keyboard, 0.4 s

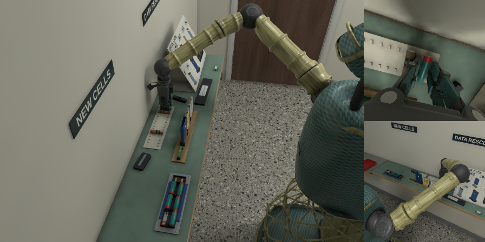R -107 1102 1360, 1 100 0, 19 0 98, 25. Base. Camera 1981, -1 67 75, 100 2 0

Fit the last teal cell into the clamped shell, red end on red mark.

> a1 x17
